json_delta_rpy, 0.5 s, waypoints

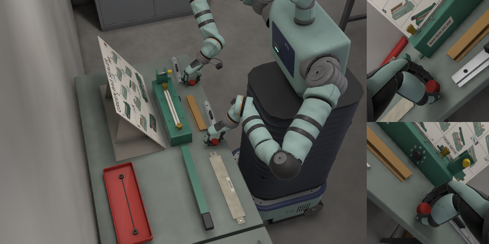R 397 -202 12, 0 -1 -100, 100 0 0, 24, tips 12 20 104, 18 56 105, 4 57 105. L 405 130 12, -1 0 -100, -100 0 1, 25, tips 13 -19 104, 18 -57 105, 4 -56 105. Base. Camera 744 1012 1245, -16 -63 -76, -96 27 -3

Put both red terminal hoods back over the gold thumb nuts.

{"right": {"position": {"x": 0.1, "y": 0.1, "z": 35.5}, "grip": 0.10, "thumb": {"thumb_x": 1.0, "thumb_y": 7.5, "thumb_z": -1.0}, "index": {"index_x": -0.2, "index_y": -5.0, "index_z": -0.9}, "middle": {"middle_x": 0.0, "middle_y": -1.3, "middle_z": -0.2}}, "left": {"position": {"x": 6.7, "y": -2.7, "z": 26.6}, "grip": 0.11, "thumb": {"thumb_x": 0.9, "thumb_y": -7.4, "thumb_z": -0.7}, "index": {"index_x": 0.0, "index_y": 4.9, "index_z": -0.8}, "middle": {"middle_x": 0.0, "middle_y": 0.0, "middle_z": -0.5}}}
